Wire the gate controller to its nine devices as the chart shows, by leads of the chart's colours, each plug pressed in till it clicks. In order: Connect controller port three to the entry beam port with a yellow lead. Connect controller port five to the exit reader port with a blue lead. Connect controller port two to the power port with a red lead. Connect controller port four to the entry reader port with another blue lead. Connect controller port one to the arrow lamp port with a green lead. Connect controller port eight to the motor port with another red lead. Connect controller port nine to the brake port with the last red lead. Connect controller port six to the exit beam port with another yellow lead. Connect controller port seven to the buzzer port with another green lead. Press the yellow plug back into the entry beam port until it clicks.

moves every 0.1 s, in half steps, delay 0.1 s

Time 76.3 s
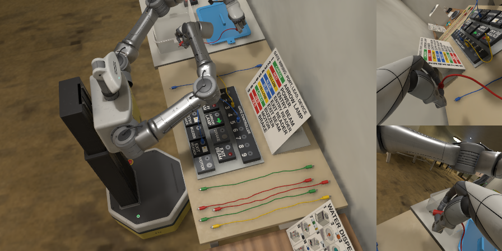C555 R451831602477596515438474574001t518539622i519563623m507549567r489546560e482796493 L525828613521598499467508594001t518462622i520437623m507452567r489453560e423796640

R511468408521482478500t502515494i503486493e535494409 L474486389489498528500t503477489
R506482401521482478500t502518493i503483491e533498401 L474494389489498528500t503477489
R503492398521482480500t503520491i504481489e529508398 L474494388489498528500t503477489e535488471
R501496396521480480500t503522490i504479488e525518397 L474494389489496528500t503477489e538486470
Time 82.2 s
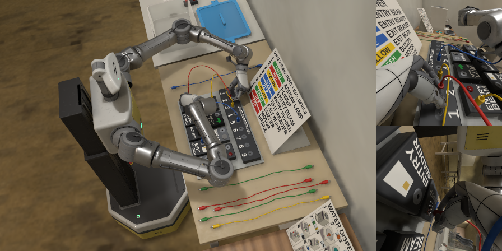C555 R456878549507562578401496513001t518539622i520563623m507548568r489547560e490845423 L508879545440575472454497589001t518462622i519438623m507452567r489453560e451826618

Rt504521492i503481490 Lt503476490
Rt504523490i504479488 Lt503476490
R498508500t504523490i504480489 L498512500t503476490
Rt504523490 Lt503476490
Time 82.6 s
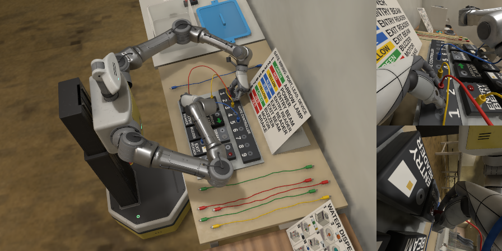C555 R456879549507562578401496513000t518539622i519563622m507548568r489547560e490845423 L508879545440575472454497589001t518463622i519438623m507452567r489453560e452825618

Rt503518493i503484492 Lt502476490i504522487
R498506500t501506498i501494498 L496510499t502484494i503514492m500501503r500501503
R498504500t500499500i500501500 L496508499t500498499i500500498m500501506r500503507
L496504499t498509500i497489500m500501511r500501508
R500500500i500501500 Lt498511501i496487501m500500510r500503508
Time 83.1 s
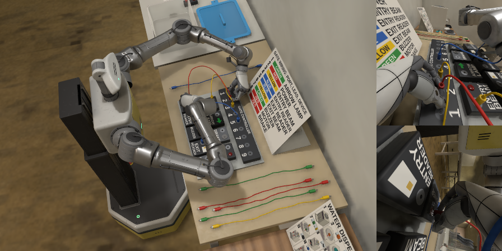C555 R456880549507563577401496512003t518537622i519564623m507548568r489547560e490846423 L508880545440575472454497589002t517463621i521437622m507453572r489455564e452826618

Rt500499500 L496498499t498512501i497487502r500501505
R498494502t500497500i500502500 L496494499t499505501i499495501r500501503
Rt499492500i499507500m500499504r500498503 Lt500501500
R497494497t498491500i498511500m500499506r500497507 L502494500i500501500
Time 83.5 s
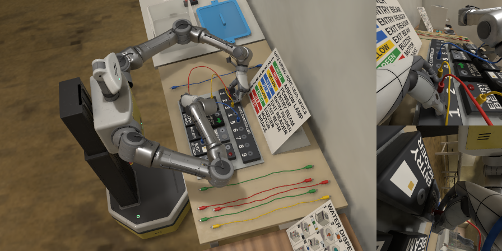C555 R456879549507563578401496513006t517535622i519566623m507548568r489547560e490845423 L508880545440575472454497589020t516474623i517424624m507453580r489457571e451826619

R496478481i499508501m500500506r500497507 L517474508t500499500i500501500
R494454462i499503501m499500507r500499506 L533448516t500499500
R492430453m499500506r500499504e498450456 L544422522
R492418453500500502500i500499500m500499505r500500503e497440460 L546410525500500498500
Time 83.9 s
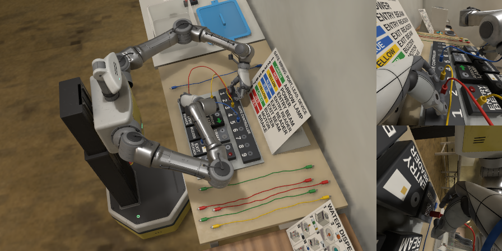C555 R456873544508563578401496513018t516527622i517575624m507547576r489544569e489839417 L513873548440575472454497589018t516473622i517425624m507453580r489457571e454822615

R491416467494504507500 L536406521503502488500
R490420481487508511500r500500501 L523414517507504477500e502444492
R491422496480512518500 L511418515511504470500e490440508
R493426505477516521500 L505420513511504470500e483444512
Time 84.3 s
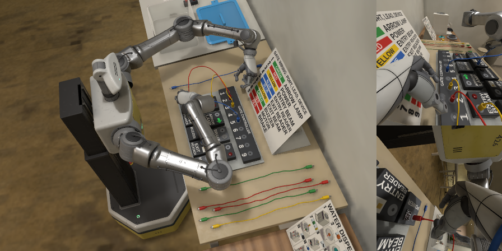C555 R455856538507568573402492517017t516527622i517574624m507547580r489544571e490825414 L521855552448582475455499589018t516473622i517425624m507453580r489457571e454810614

R491428510474518523500 L504422517509502469500e482450516
R492430517474518523500 L505426522509502469500
R490434526474518523500 L509434531509504469500
R486440536474518523500 L515446540511504470500
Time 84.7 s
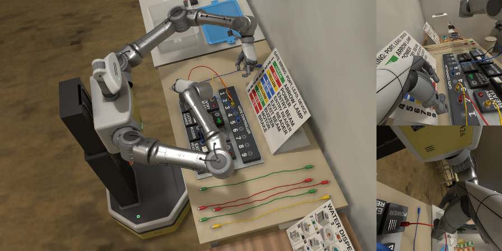C555 R453842540503581559408480533017t516527622i517574624m507547580r489543571e492811421 L523840557467593482457502590018t516473622i517425624m507453580r489457571e449800618

R482452545474518523500e508444563 L523462552511504470500
R477466554476520523500e505446569 L526478559509504469500
R474484562476520523500e503454577 L526490565509504469500
R473500564476518523500 L526502565511504468500
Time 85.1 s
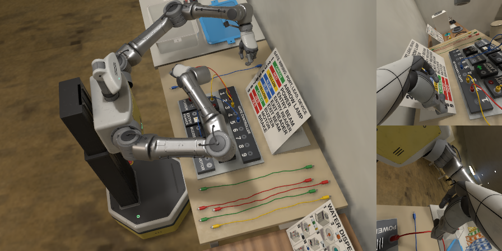C555 R450834547497590544416474547017t516527622i517574624m507547580r489543571e493801431 L529833566485598489460505592018t516473622i517425624m507453580r489457571e446798621

R474516562476518523500 L527508563511502468500
R475528558477520521500 L527514562509504469500e481514522
R478536552477520521500 L526522559509504469500e483516523
R482544545477518521500 L523530554511504468500
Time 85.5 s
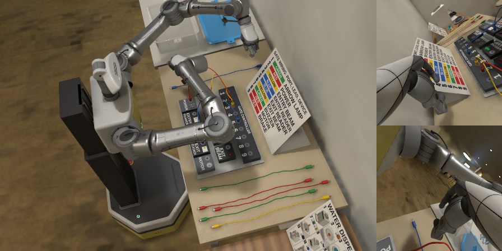C555 R444838561485595526430471565017t516527622i517574624m507547580r489543571e493795451 L537836582510599496464507593018t516473622i517425624m507453580r489457571e441800628

R485552540476518523500 L521542550511502468500
R488556536477520521500e498516553 L519548543511502470500
R489560530475520521500e497516549 L516558538511504470500
R490562526477518521500e498524545 L511562533509504467500
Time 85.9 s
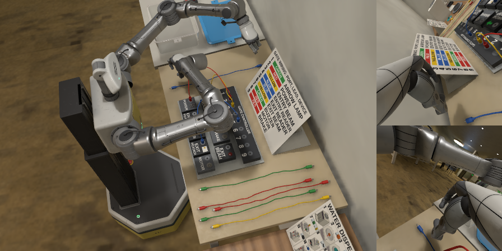C555 R441847569473595513442473577017t516527622i517574624m507547580r489543571e493797460 L542843592529596503467507594018t516473622i517425624m507453580r489457571e437805633

R490564524476518523500 L508568527509504467500
R490562524477520521500 L507570524509504469500
R491562523475520521500 L508570520509504469500
R491564523475520521500 L507570522511502468500e477550519
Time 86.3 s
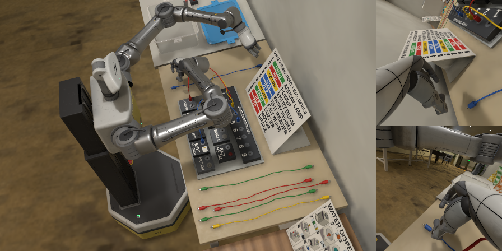C555 R438860574458591500457480588017t516527622i517574624m507547580r489543571e492802470 L545857599549587508472508596018t516473622i517425624m507453580r489457571e430814639

R489564520476518523500 L510572521511502468500e480546514
R488564518477518521500e494546536 L510572519509504469500
R485566513480516518500e492540533 L513574515509504471500
R483560511482514514500 L513568513508502475500
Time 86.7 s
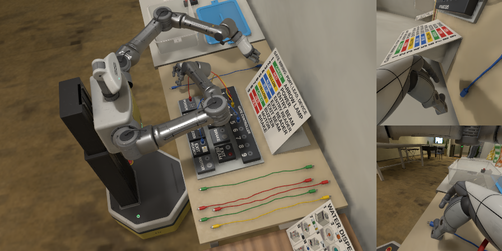C555 R436874579443582491472491596017t516527622i517574624m507547580r489543571e491811478 L548872604567573512476506597018t516473622i517425624m507453580r489457571e426824643

R483552502490508508500 L513558507505502485500
R484538498 L514542503
R489520495 L508522500
hold
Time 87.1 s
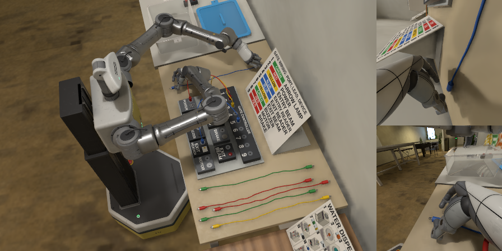C555 R433885580437576488478498598017t516527622i517574624m507547580r489543571e490817482 L552884607576564513478506597018t516473622i517425624m507453580r489457571e426833642

hold
hold
hold
hold
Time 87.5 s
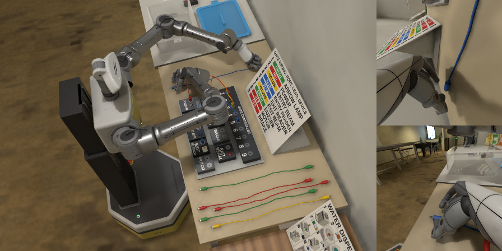C555 R432886580437577488478498598017t516527622i517574624m507547580r489543571e490817482 L552885607576564513478506597018t516473622i517425624m507453580r489457571e426834641

R499498496 L499496494
hold
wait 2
R498512498t500501501i500498500 L497512497t500498500i500502500
R497526495t501504501i501495500 L495526497500502500500t501495500i501505500
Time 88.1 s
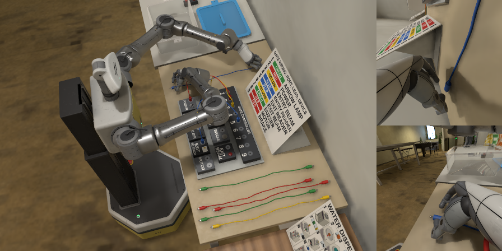C555 R432886580437577488478498598017t516527622i517574624m507547580r489543571e490817482 L553885607576564513478506597018t516473622i517425624m507453580r489457571e426834641

R497526495 L497526495500504500500t501495500i501505500
R497516497500498500500t501505500i501495500 L498514498t501495500i501506500
Rt501506500i500495500 Lt501495500i500505500
R498502498500500500500i500495500 Lt501495500i500505500
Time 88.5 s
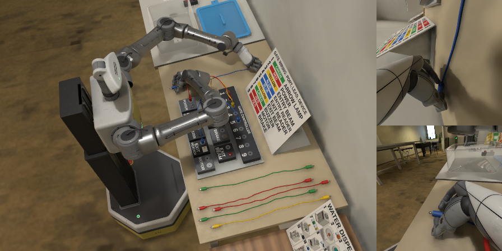C555 R432890579437577488478498598011t516531623i518569624m507547580r489543571e490821482 L552890606576564512480506598010t517468622i518430624m507453580r489457571e426838640

Rt501505500i500495500 Lt501495500i501506500
Rt501505500i501495500 Lt501495500i501506500
R498498498t501505500i500497500 Lt500498500i500503500
Rt501508497i502492496m500500499r500500499 Lt501491496i501509495m500500499r500500499
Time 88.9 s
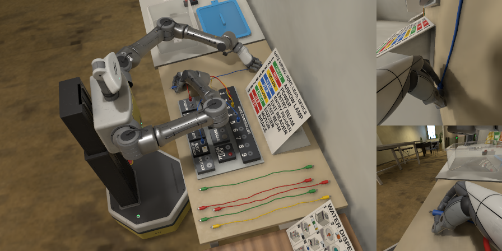C555 R432891579437576487478498598002t517537623i519564624m507547580r489543571e490821482 L552890606576564512480506598002t517463623i519436625m507453580r489457571e426838640

Rt501516493i503484491m500500497r500500497 Lt502482493i503517490m500500496r500500497
Rt501514494i503485492m500500496 Lt503476489i505523486
Rt501511496i502489495r500500497 Lt503476489i505521487m500500497r500500497
Rt501511496m500500497r500500497 Lt503476489i505522487m500500497r500500497
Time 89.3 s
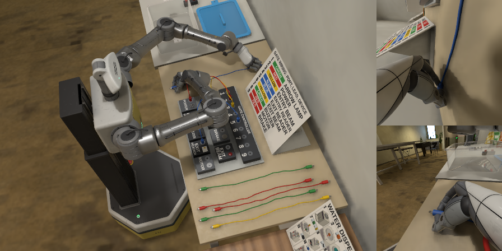C555 R432891579437576487478498598000t518538622i519563623m507547577r489543569e490821482 L552890606576564512480506598001t518462622i519437623m507453577r489457569e426838640

R500494498t501511496m500500497r500500497 L497492495t503476489m500500497r500500497
R504472499t501511497m500500497r500500497e502486498 L489468493t503476489m500500497r500500497
R511446498502498498500t501511497m500500497r500501497 L482438490498498502500t503476489m500500497r500499497
R517424496510492492500 L473410484490492508500t503476489m500500497r500499497
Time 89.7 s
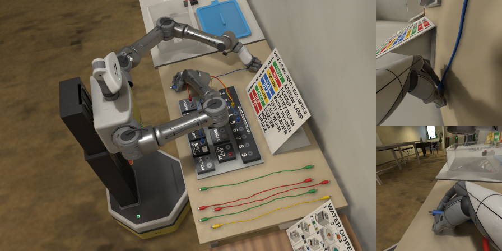C555 R433887580437577488478498597000t518538622i520563624m507547573r489544565e490818482 L551886606576564512480506598001t518462622i519437623m507453573r489457565e425834642

R522412495520484486500t501511496m500500497r500501497 L466400476484486517500t503476489m500500497r500499497e486426515
R526408494524480483500t501512495i501488494e507476477 L463394473481484522500t503476489m500500497r500499498e489424514
R526408494527478481500t502514494i502485492m500501498r500501498e505476477 L461396473478484524500t503476489m500499497r500499498e488432509
R528408494527478481500t502517493i503483491m500501498e505480477 L461398473476484523500t503476489r500498499e487440505
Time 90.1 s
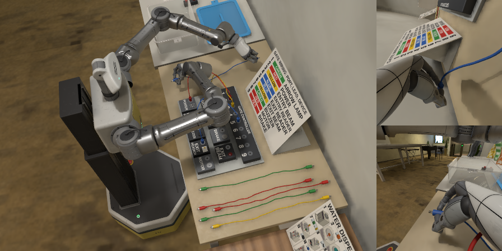C555 R438870579446584492466487593000t518539622i519563624m507547570r489545561e492810476 L544866602566574511469514594000t518461622i519437623m507452569r489455561e421818645

R528410492527478481500t502519492i504481490r500502499e505484479 L461398473476484523500t503476489
R528412492525478481500t502521491i503479488m500501499 L463398473478484524500t503476489
R528412492525480481500t503523489i502478486 L463396473478484524500t503476488
R527412492525478481500t503523490 L461402464478484524500t503476488
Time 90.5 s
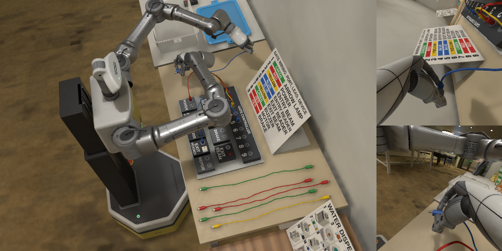C555 R445852578460592502450476583000t518539622i519562623m507548568r489547560e492806471 L536846596552585505455522587001t518461622i519437623m507452568r489453560e417806646

R529412488527478481500t503523490e501486486 L461408454478484524500t503476488
R528416476526478483500t503523490i504478487e503486478 L463422436479484522500t503476489
R527420461525478481500t503523490 L465438420479484522500t503476489
R526434440525478481500t503523490 L470462405478484524500t503476489
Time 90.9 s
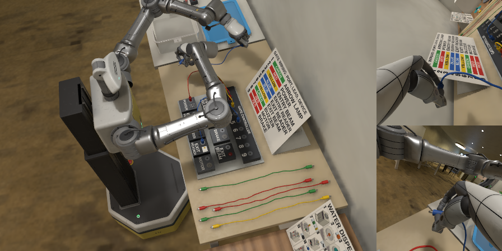C555 R452834576471595514434469569000t518539622i519562623m507548568r489547560e493802465 L528829586538592496441527576001t518461622i519437623m507452568r489453560e417797644

R522452423527478481500t503523490 L474480398478484524500t503476488e532478477
R516472411526478483500t503523490 L477490394479484522500t503476488e534480475
R511484406525478481500t503523490 L479492395477484521500t503476489e537486473
R508492403525478481500t503523490 L477494394477484521500t503476489
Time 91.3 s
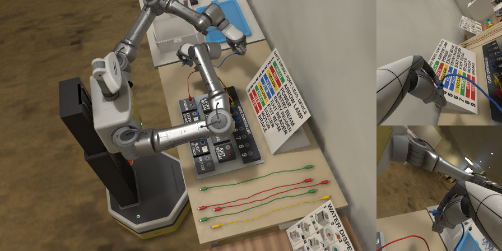C555 R456826563480594527422468554000t518539622i519562623m507548568r489547560e495804454 L523825568525596487430527566001t518461622i519437623m507452568r489453560e421794641

R508498403524478483500t503523490e500534410 L477496394479484522500t503476489
R508504401524478483500t503523490 L477496394479484522500t503476488
R508512403523478481500t503523490 L479500395476484523500t503476488
R506530411523478481500t503523490 L478510397476484523500t503476489
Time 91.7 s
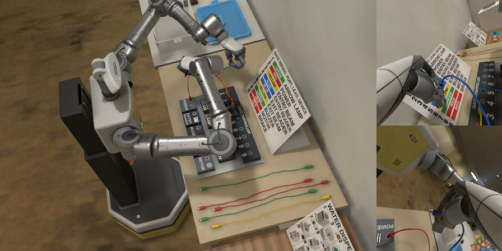C555 R459825541489589545410472533000t518539622i519562623m507548568r489547560e494813429 L517825543510596472417524551001t518461622i519437623m507452568r489453560e432792633

R505552425524478483500t503523490e485568423 L479524405479484522500t502476489
R504574448524478483500t503523490e483576439 L482554424479484522500t502476489e540536476
R501588467524478483500t503523490e483582459 L488580446477484521500t502476489e534556487
R497594485523478481500t503523490e483586474 L494598472477484521500t502476489
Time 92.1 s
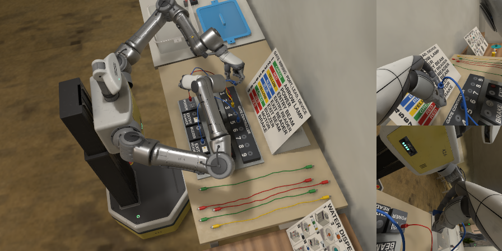C555 R461834529492581557403480516000t518539622i519562623m507548568r489547560e492824418 L514830525500592460410517539001t518461622i519437623m507452568r489453560e438796628

R497596495523478481500t502521491i504480489e483586484 L497608493477484521500t502476489
R497594497525478481500t503522490i505479488e479584483 L500608502477482521500t502476489i504522488
R497594497525480481500t503523490i505478487e475580484 L499608504479484522500t502476489
R497588497518486486500t503523489e476570488 L498602502484488517500t502476488
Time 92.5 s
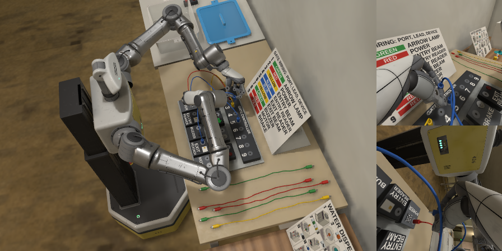C555 R461853527492571570400492498000t518539622i519563623m507548568r489547560e488841413 L513851521492583445404508526001t518461622i519437623m507452568r489453560e442813629

R497578497510492490500t503523489e479556493 L497592503487490511500t502476488
R497560497505496495500t503523489e483542494 L498572502492494506500t503476488i503522487
R498540500t503523489e490524498 L498548502t503476488
R498520500t503523489 L498522500t502476488
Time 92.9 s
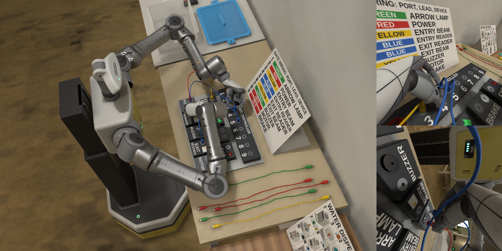C555 R461869527492564577401500490000t518539622i519562623m507548568r489547560e483854410 L513870522488577437402500519001t518461622i520437624m507452568r489453560e441829630

Rt502519492i504482490m500500499 L498508500t503476488
Rt501513496i502487494m500501499r499500499 Lt503476488
R498498500t501511496i502489495 Lt503476488
Rt501511496 Lt503476488
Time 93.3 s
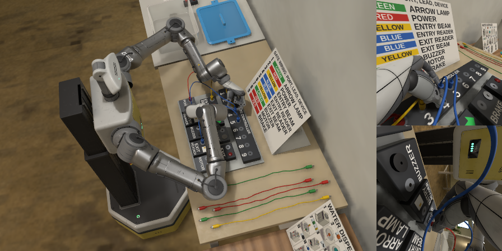C555 R461872527492564576401500490001t518539622i519563624m507549567r489547560e482855410 L513874522488577437402500519001t518461622i519437624m507452568r489453560e441832630

Rt501511496 Lt503476488
Lt503476488
R498500502 L498498502t503476488
Lt503476488
Lt503476488
R498498500 Lt503476488
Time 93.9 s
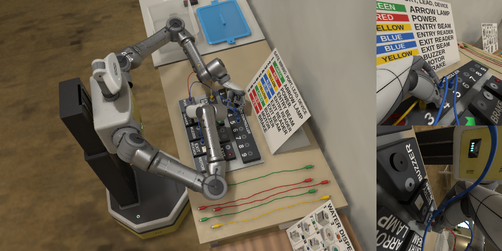C555 R461872527492564576401500490002t518538622i519563624m507549567r488547559e482855410 L513874522488577437402500519001t518461622i519437624m507452568r489453560e440831630

Lt503476488
Lt503476488
R498502498502500500500 L498500502502500500500t503476488
R499508496505500503500 L500504502503500505500t503476488
R501512496507500506500 L500508502505500505500t503476488
R500514498 L500512500503500503500t503476488
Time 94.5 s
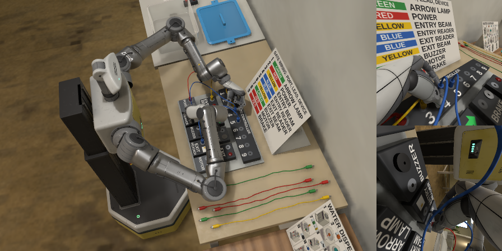C555 R461874527491562578401498490002t518538622i519563624m507549567r488547559e481857409 L513875522486578438402498519001t518461622i519437624m507452568r489453560e441830630

R498512500 L498512500t503476488
R496510501 L498512502t503476488
R496506499 L498508502t503476488
R498504500 L498504500t503476488
